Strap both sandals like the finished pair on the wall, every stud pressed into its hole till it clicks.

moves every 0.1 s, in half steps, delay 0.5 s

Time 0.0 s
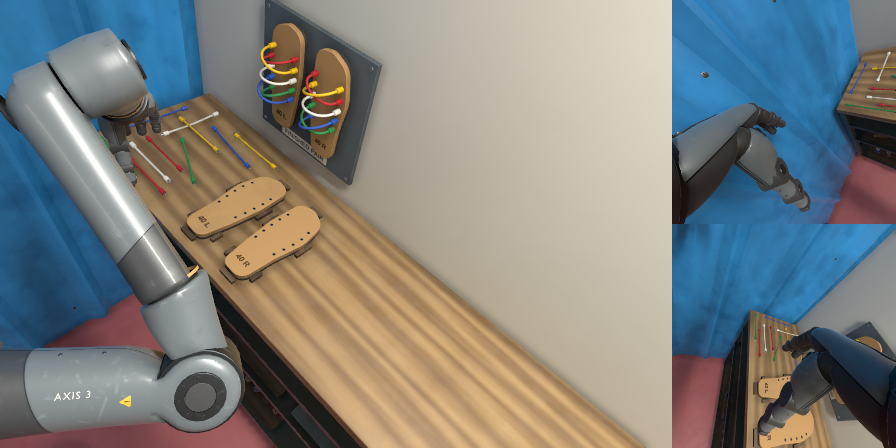C548 R442613375499600499475500597096t517487622i529606624m506607625r482607621e483623294 L334610404499600500526500403096t517513622i529394623m506393625r482393621e274579322

hold
B500500497
B501500490
B502500479
R503500499 B502500468
L504500500 B503500459
B504500451
L503498499 B504500444
R501500498 L502500501 B504500437
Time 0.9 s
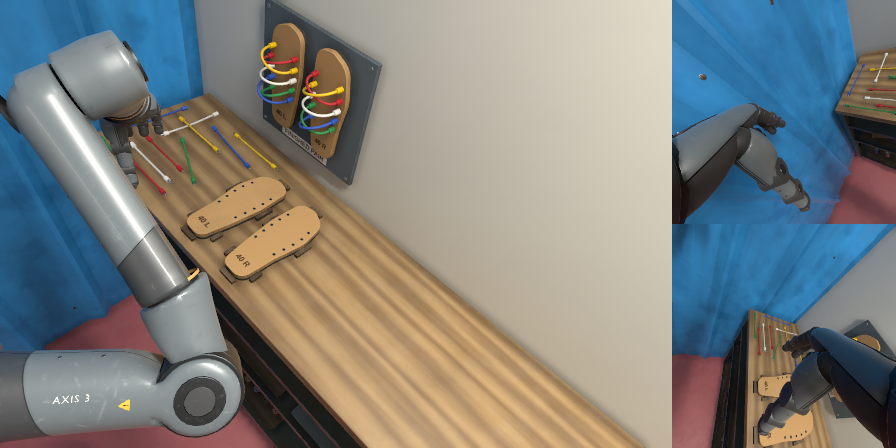C548 R445612373499600499477500597096t517487622i529606623m506607625r482607621e484623291 L338610405499600500524500403096t517513622i529394623m506393625r482393621e275579325

B505500431
B506500426
B506500423
B506500421
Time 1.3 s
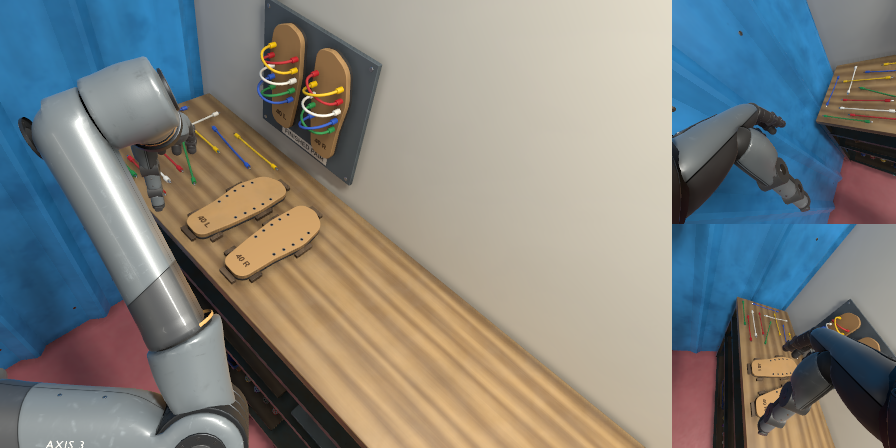C548 R461613361499600499492500600096t517487622i529606623m506607625r482607621e488624274 L360610408499600500509500400096t517513622i529394623m506393625r482393621e286579338

B506500420
B506500420
B506500421
B506500424
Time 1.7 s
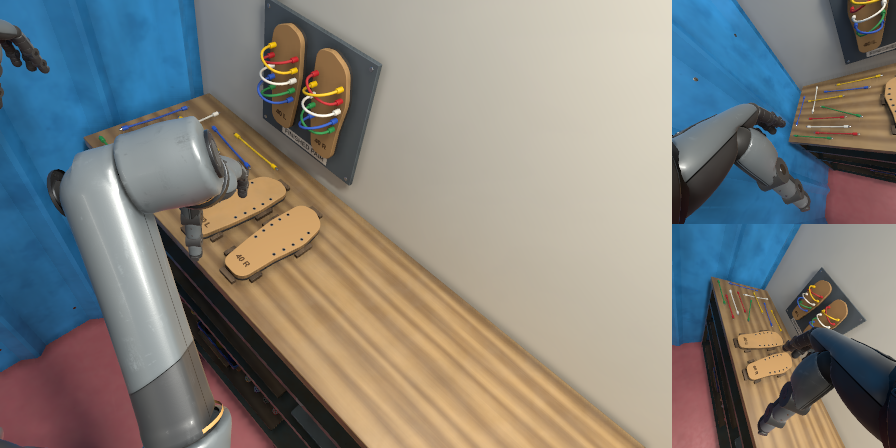C548 R481613339499600500514500599096t517487622i529606623m506607625r482607621e488624249 L393610407499600500487500401096t517513622i529394623m506393625r482393621e306579355

B506500429
B505500434
B505500441
B504500449
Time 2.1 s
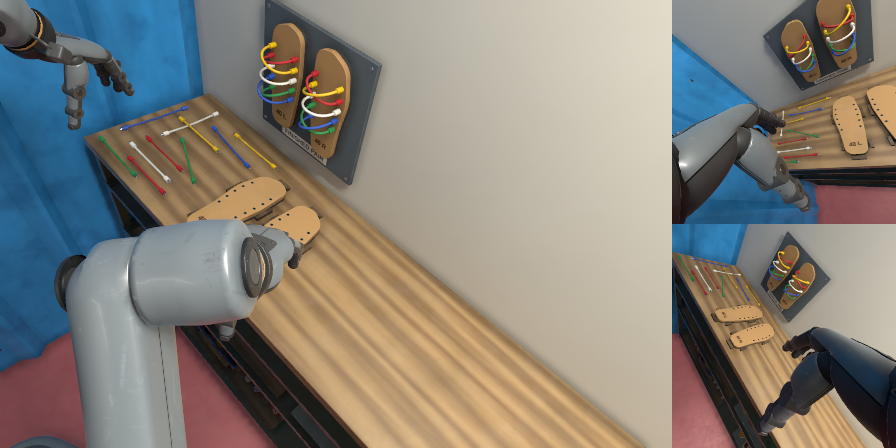C548 R498613310499600500537500593096t517487622i529606623m506607625r482607621e483624221 L428610398500600501464500407096t517513622i529394623m506393625r482393621e332579368

B503500458
B503500467
R498498504 B502500477
L496500503 B501500486
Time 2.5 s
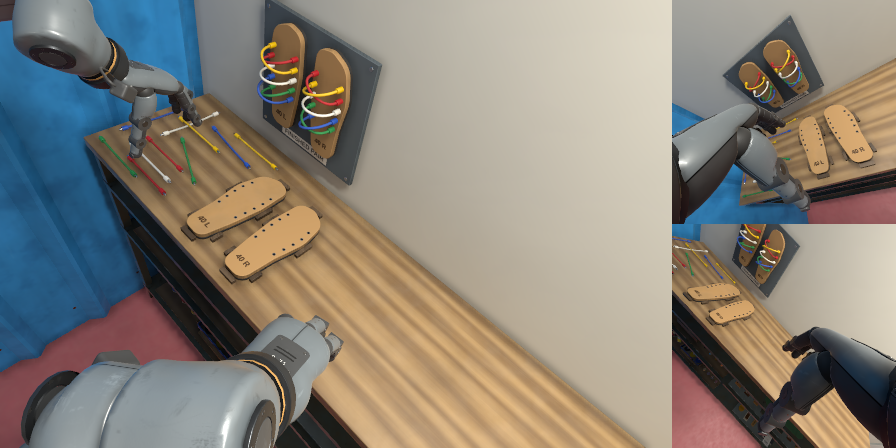C548 R506613284499600500555500583096t517487622i529606623m506607625r482607621e473624200 L456610384500600501446500416096t517513622i529394623m506393625r482393621e355579374

R498500504 L495500504 B502500495
B510500496
B522500492
B535499484
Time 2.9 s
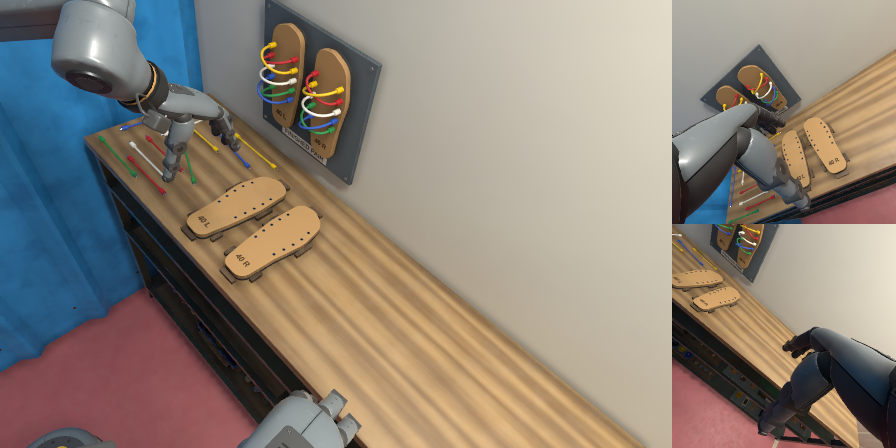C548 R508613270499600500564500577096t517487622i529606623m506607625r482607621e466624189 L469610374500600501437500422096t517513622i529394623m506393625r482393621e368579375

B546499477
R509504505 L510506503 B555498475
R504502500 B560498474
B560498474
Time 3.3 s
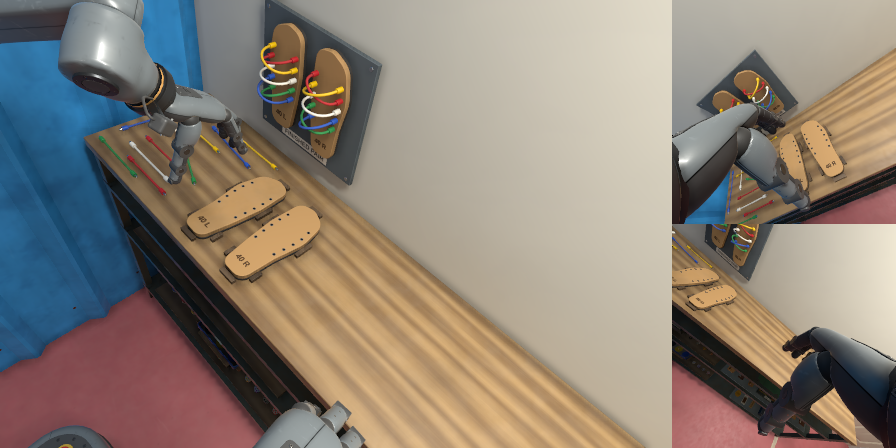C548 R510612270500600501565500576096t517487622i529606623m506607625r482607621e468624191 L472609375500600501436501423096t517513622i529394623m506393625r482393621e372579379

B558499477
L498498499 B552499479
B544499481
R496498498 B533499485
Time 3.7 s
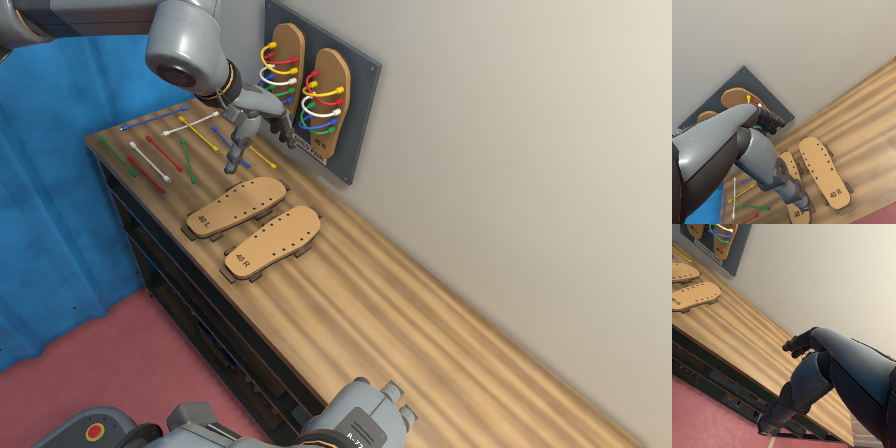C548 R526613277499600500571500571096t517487622i529606623m506607625r482607621e477624201 L497610385500600501430500428096t517513622i529394623m506393625r482393621e396579395

L494496494 B520500493
hold
L490494497
hold
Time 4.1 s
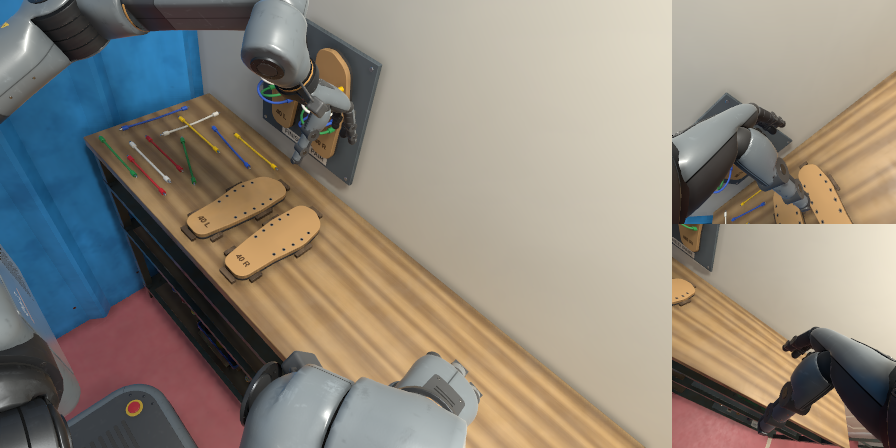C548 R543613284499600500575501566096t517487622i529606623m506607625r482607621e488624210 L521611393500600500425500433096t517513622i529394623m506393625r482393621e420579410

hold
hold
hold
hold
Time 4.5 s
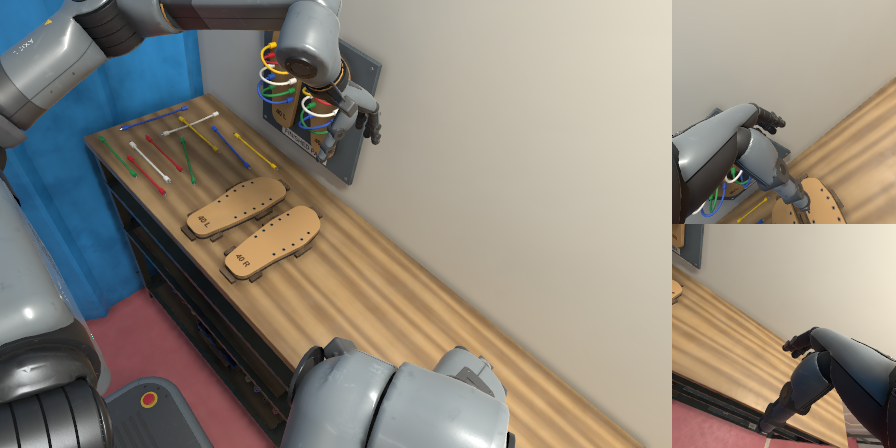C548 R546613285499600500576501565096t517487622i529606623m506607625r482607621e491623212 L525610395500600501424500434096t517513622i529394623m506393625r482393621e426579413

hold
hold
hold
hold
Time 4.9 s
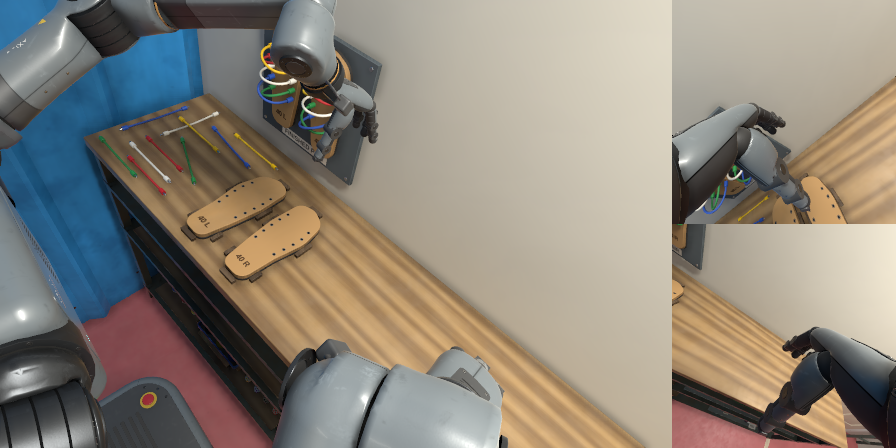C548 R546613285499600500576501565096t517487622i529606623m506607625r482607621e491624212 L525610395500600501425500434096t517513622i529394623m506393625r482393621e425579413

Lm500509501r500504501
Lm500534493r502523500
Li500501500m500555472r505557482
Lm500550457r504559456
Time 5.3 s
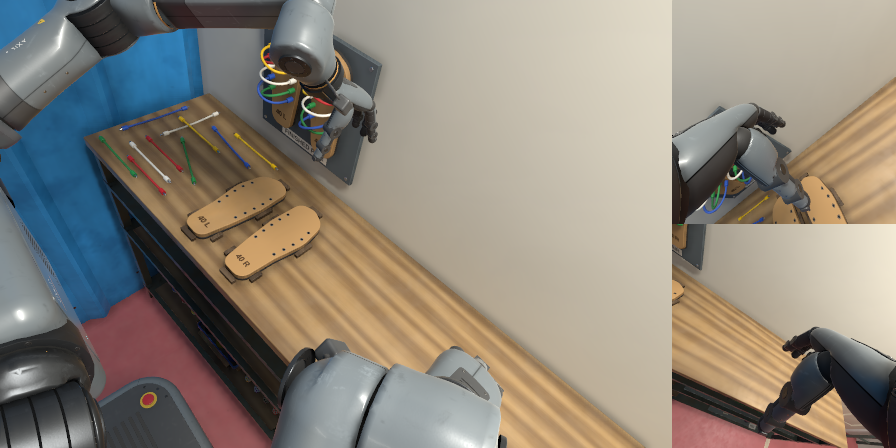C548 R545613285499600500576500565096t517487622i529606623m506607625r482607621e491623212 L525610395500600501425500434096t517513622i529394623m506393625r482393621e425579413

Lm500527462r502539451
hold
Lm500502493
Lm500501495r500500494
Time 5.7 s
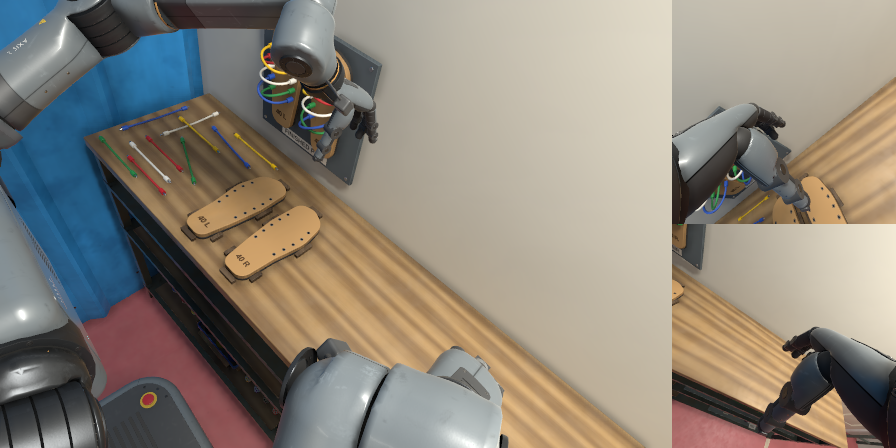C548 R545613285499600500576500565096t517487622i529606623m506607625r482607621e491623212 L525610395500600501425500434085t517513622i529394624m506429616r485422620e425579413

Lr500499495
Rm500491501r500497501
Rm500466493r502477499
Ri500499500m500445472r505443481
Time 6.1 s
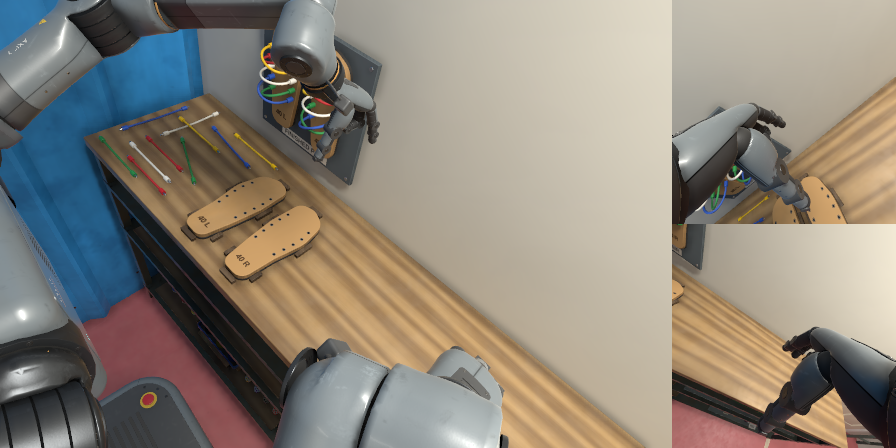C548 R546613285499600500576500565096t517487622i529606623m506607625r482607621e491623212 L525610395500600501425500434071t517513622i529395624m506456579r487461571e425579413

Rm500450457r504440456
Rm500473462r502462451
hold
Rm500497492r500498488
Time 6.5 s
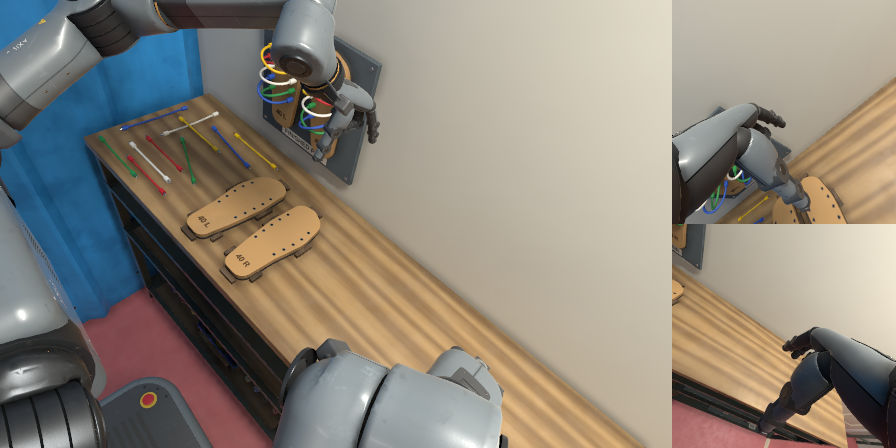C548 R546613285499600500576500565096t517487622i529606623m506594624r483600622e491623212 L525610395500600501425500434071t517513622i529395624m506457575r487460567e425579413

Rm500499495r500500494
L495502502496500500500t500496501i499509501
L479506509483498498500t500491502i499514502
L457512518467496494500t500489501i499515497
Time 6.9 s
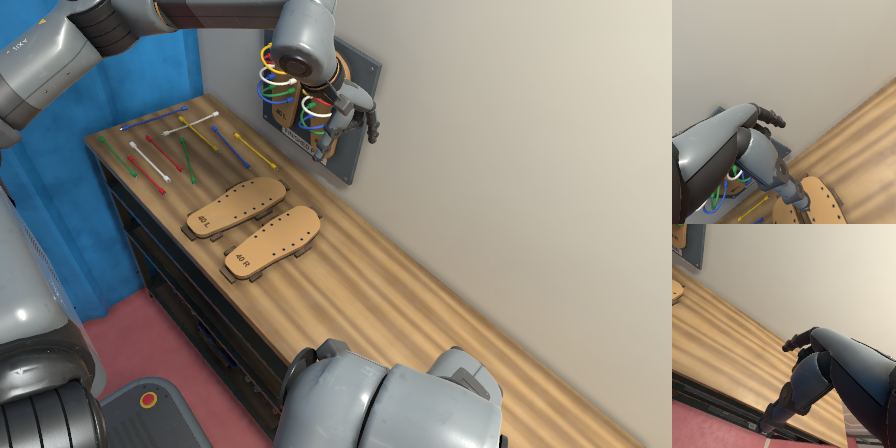C548 R546613285499600500576500565071t517487622i529605624m506544580r487540573e491623212 L525610395500600501425500434071t517513622i529395624m506457575r487460567e425579413

L426518529446490492500t500488501i499513492
L404516533427486489500t500489496i499512486
L396504529418480484500t500488489i499511488
L402486518416476483500t500488484i499510492
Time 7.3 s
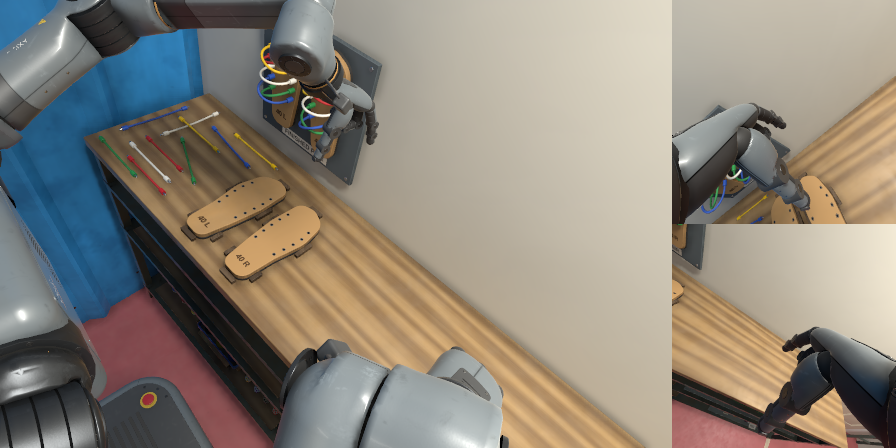C548 R546613285499600501576500565070t517487622i529605624m506543575r487540567e491623212 L523611395501600495425497434062t517509623i528403625m506457575r487460567e423581416

L419468507420472480500t500490487i499510497
L438452501424470478500t500490493i499510499
L456440502424468476500t500490498i500505500
L471430507427466475500t500488500i500505500e413516488
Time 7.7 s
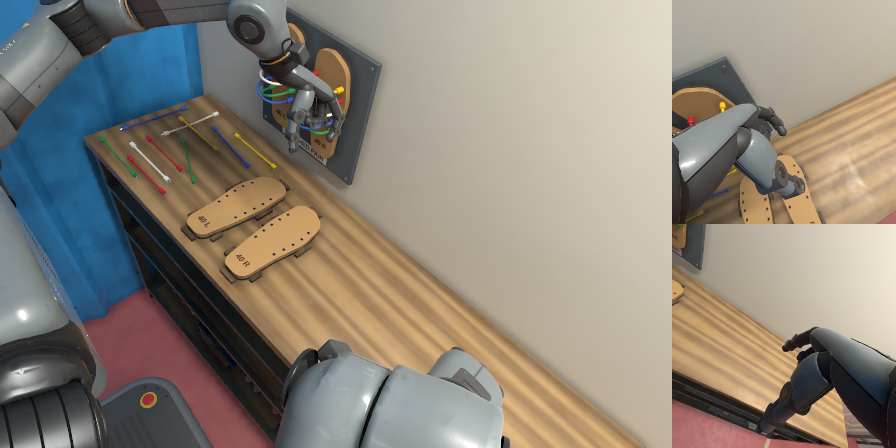C548 R546613285499600500576500565070t517487622i529605624m506543575r487540567e491624212 L505613399513585449430472434037t517493620i527422612m506457575r487460566e399594430

L483424518430466474500t500496501i500501500
L490420527433466473500t501496498i500509496m500500498r500500499
L496418537433464473500t500503500i500502500m500499500r500500501
L497418548433464473500t500498500
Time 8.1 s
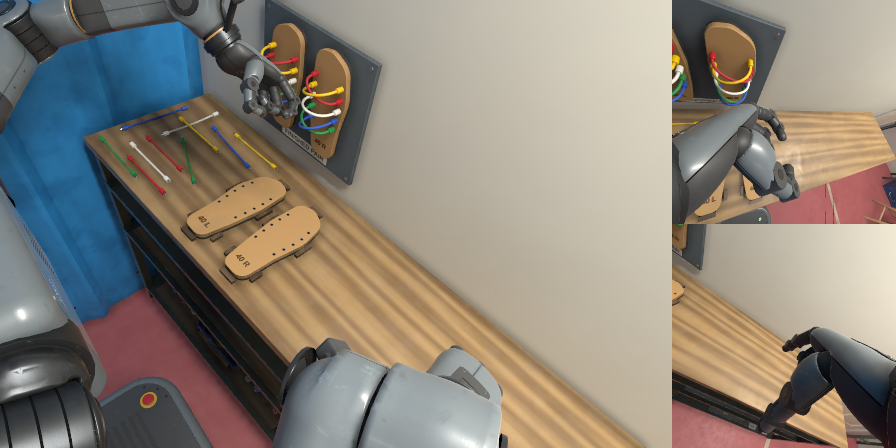C548 R545613285499600501576500565070t517487622i529605624m506543575r487540567e491624212 L492602399540541418437447443018t517480607i526433609m506457575r487460566e374603432

L495422561431464472500t500498500i500499501m500500501r500500501
L491430572431464472500t501488496i499510495m500500498r500500498
L485438585432464471500t500498500i500499500m500501500r500500499
L480446593432464471500m500500501
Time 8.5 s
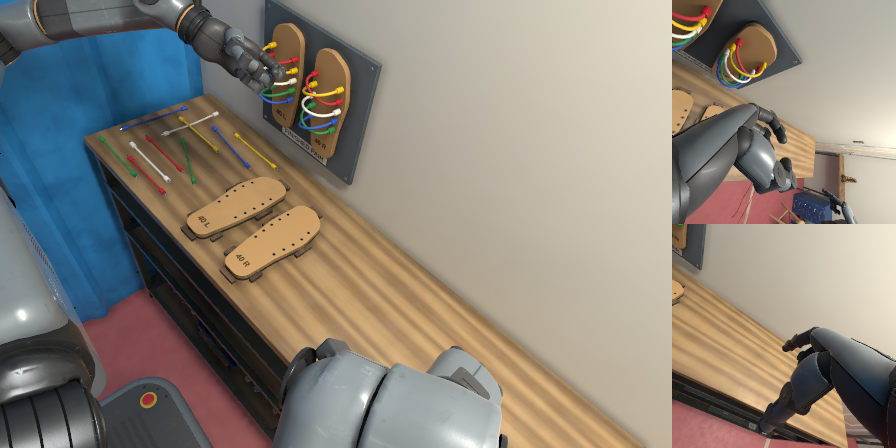C548 R545613285499600500576500565070t517487622i529605624m506543575r487540567e491624212 L490583404565489424438434457009t518473607i525439607m506456574r487460566e361605429

L473458603429464472500r500500501
L465472608427464471500
L459488612426464470500
L453502615426464470500
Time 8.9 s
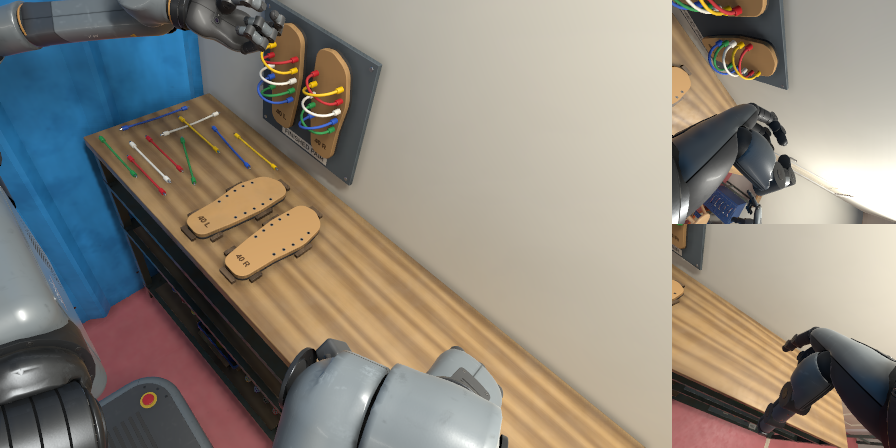C548 R545613285499600500576500565070t517487622i529605624m506543575r487540567e491624212 L488566420573444461433430475001t518467606i525443606m506456574r487460566e355608427

L445520616424464469500e491512495
L440536613422464468500e492520498
L437554607421464465500e497528501
L436570600422464463500
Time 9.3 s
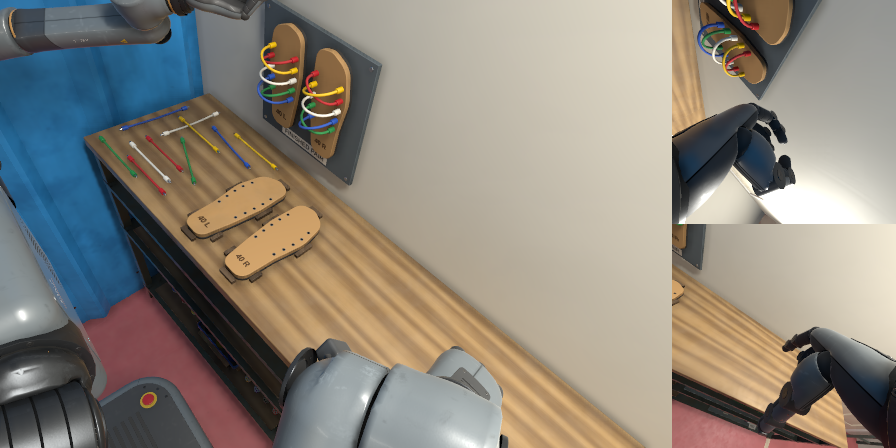C548 R545613285499600500576500565070t517487622i529605624m506543575r487540567e491624212 L481558446561423517423437493008t517470608i525437608m506456575r487460567e351609425

L437586589422466463500
L437594577420468462500
L439606565421468461500
L445614552422468459500
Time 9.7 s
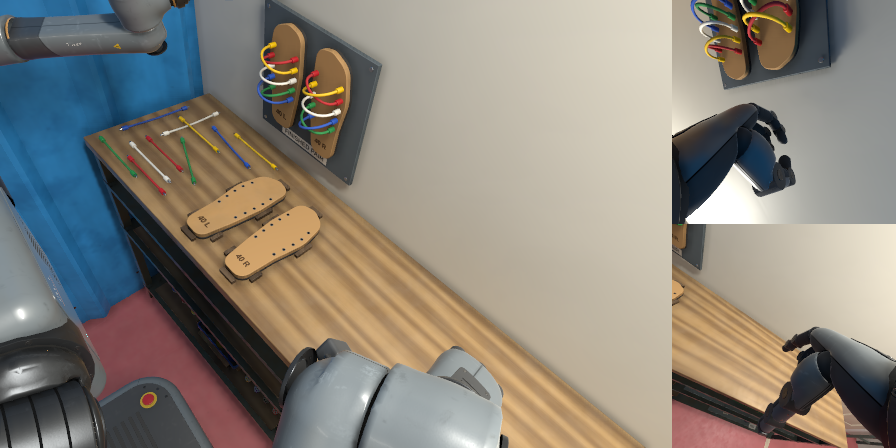C548 R545613285499600500576500565070t517487622i529605624m506543575r487540567e491624212 L467566472532438571410457503008t517471608i525436608m506456575r487460567e349613424

L452620540425468458500
L457624529426466456500
L464626517427466455500
L472624506429466454500
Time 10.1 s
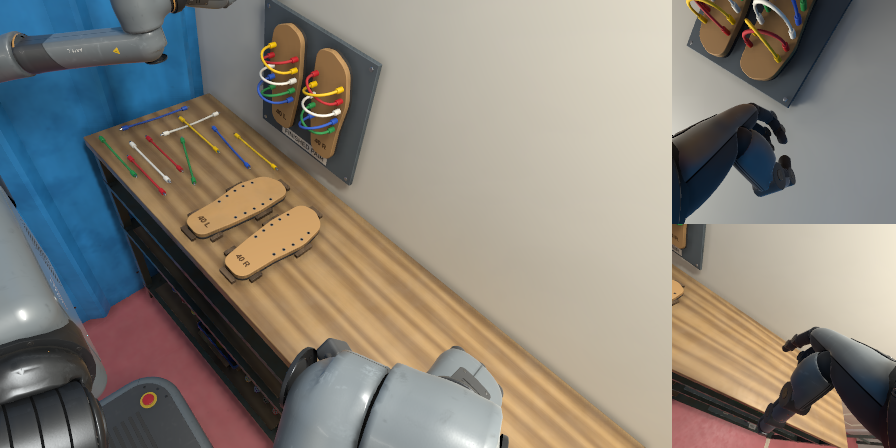C548 R545613285499600500576500565070t517487622i529605624m506543575r487540567e491624212 L452587490500485599401484497008t517471608i525436608m506456575r487460567e349622424

L480622494429466454500
L487620486429464455500
L496616478430464456500
L502614471432462457500
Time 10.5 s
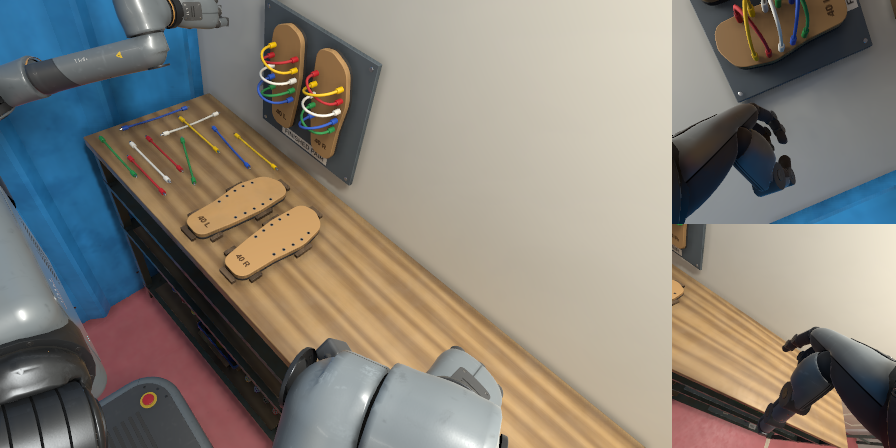C548 R546613285499600500576500565070t517487622i529605624m506543575r487540567e491624212 L442616497482544588404510475008t518471608i525436608m506456575r487460567e353636423

L509608466432460457500
L513602462432460457500
L518594457434462463500
L520580458442464469500
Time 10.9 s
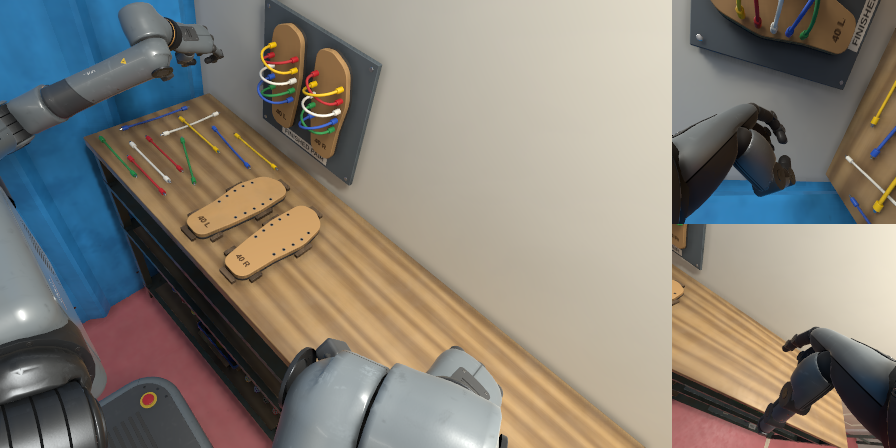C548 R545613285499600500576500565070t517487622i529605624m506543575r487540567e491624212 L439645493487588547421519442008t518471608i525436608m506456575r487460567e359651418

L516558470457472479500
L509536482474484489500
L504516493488492496500
hold
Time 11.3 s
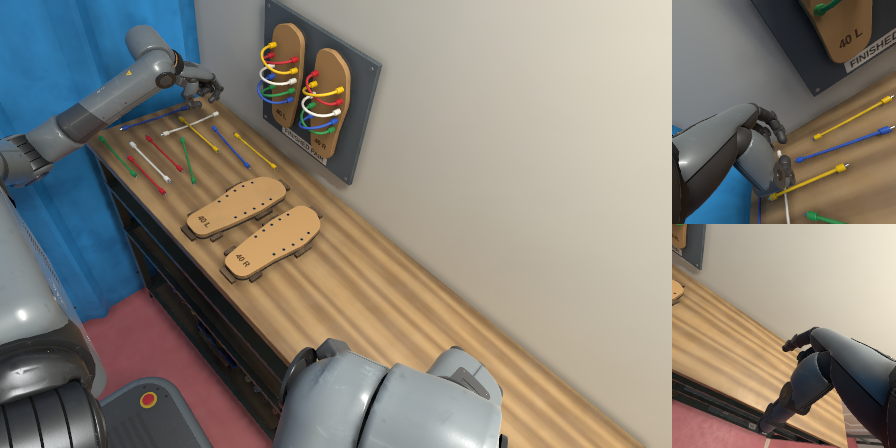C548 R545613285499600500576500565070t517487622i529605624m506543575r487540567e491624212 L443668483512599496447503416008t517471608i525436608m506456575r487460567e366664410

hold
hold
R507508504505496498500t500501500i500497501 L500512500
R516516508512490495500t500506502i499488502 L501528498
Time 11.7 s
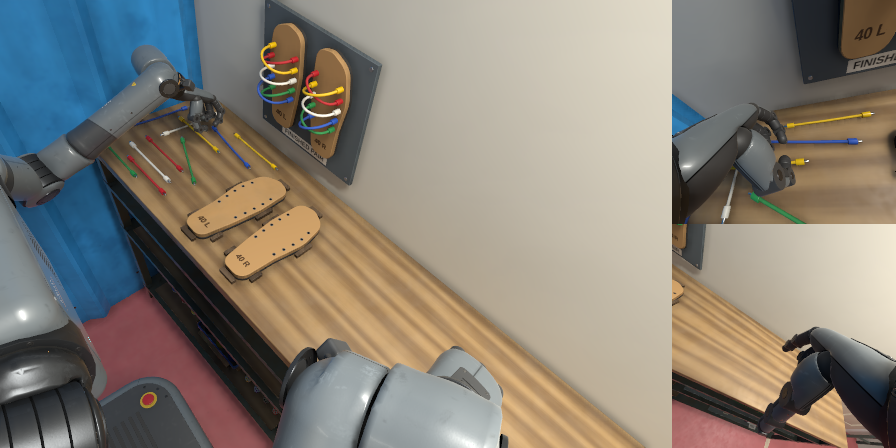C548 R546613285499600500576500565070t517487622i529605624m506543575r487540567e491624212 L446677478525594476459488409008t517471608i525436608m506456575r487460567e369669406

R526530518522482489500t500512502i498484499 L501544498
R534542529526474484500t500514501i499487497 L500550500
R533548540526468480500t500510499i499490490 L500542500
R528552549526466477500t500508495i499489486 L500528500
R517552559522468475500t500511487i499489488 L500514500
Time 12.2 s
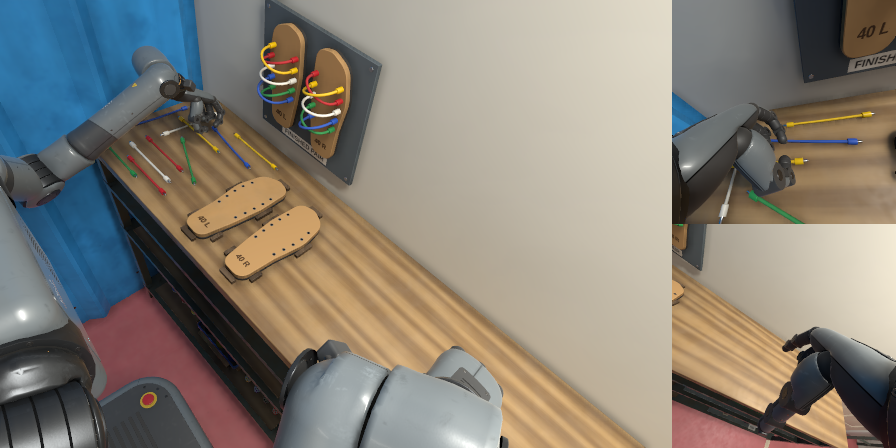C548 R547614286500600503575498567069t517487622i529603624m506543575r487540567e490626212 L446679478524594476459488409008t517471608i525436608m506456575r487460567e369669405

R509550564518470474500t500512485i499489493
R502546569513472471500t500510488i499490498
R496544572511474470500t500510495i499489500
R489542571507476470500t500510498i500495500
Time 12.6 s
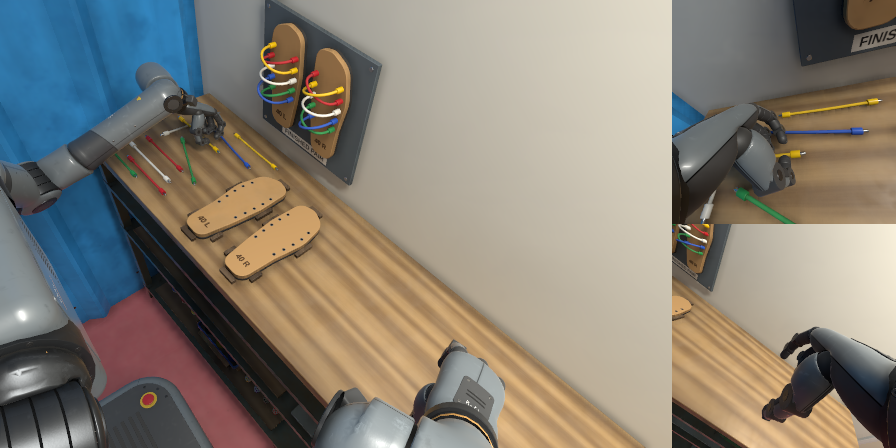C548 R554623294510597523558476578044t517503623i527584618m506543575r487540567e487639214 L446688478524594476459488410008t517471608i525436608m506456575r487460567e368672402

R485540571504478471500t500511500i500496500
R481538574504480471500t501505498i500494497m500500499r500500499
R480538573503480468500t500496500i500498500m500501500r500500499
R478536572501482469500t500499501r500499500
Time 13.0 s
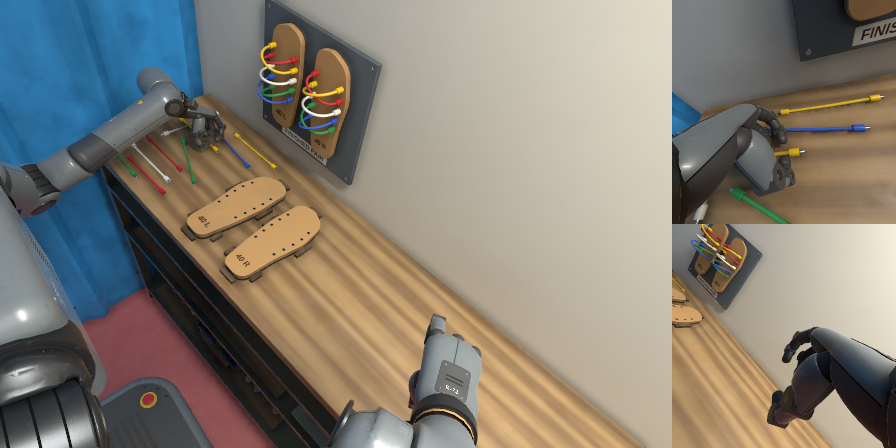C548 R556634309522590538532457584023t517517608i526570609m506543575r487540567e485649218 L446689478524594477459488410008t517471608i525436608m506456575r487460567e368672402

R475534573500484470500t499502501r500500501
R472532574500486470500t500504500
R472530574498488470500t500503499i500497499m500499500r500501500
R472530574498488470500t502512495i499488494m500499497r500500497
